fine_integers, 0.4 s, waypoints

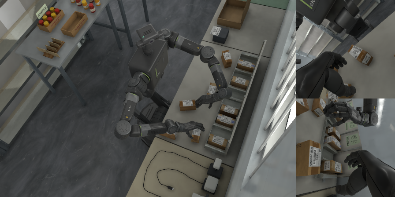R 451 -298 194, 56 -9 -82, 43 88 20, 69, tips 15 5 124, 21 89 125, 4 89 125, -12 90 121, -27 91 109. L 419 -58 148, -8 -22 -97, 99 13 -11, 69, tips 15 -5 125, 21 -89 126, 4 -89 126, -13 -89 121, -27 -91 109. Base. Camera 656 -985 1888, -32 41 -86, 89 43 -12
45125,-29846,19376,6414,24535,740,6923,1483,475,12442,2140,8905,12542,370,8891,12534,-1212,8960,12131,-2749,9091,10862,41938,-5820,14789,19925,22983,-3399,6856,1529,-504,12468,2120,-8868,12556,361,-8850,12567,-1272,-8889,12139,-2729,-9078,10866,0,0,0

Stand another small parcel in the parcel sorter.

45128,-29847,19374,6409,24530,727,6940,1492,443,12441,2136,8924,12541,375,8821,12537,-1209,8979,12130,-2820,9053,10866,37569,-5288,14799,24220,17848,-5548,6896,1537,-561,12470,2116,-8913,12554,367,-8790,12571,-1269,-8908,12139,-2735,-9130,10848,0,-9,-1
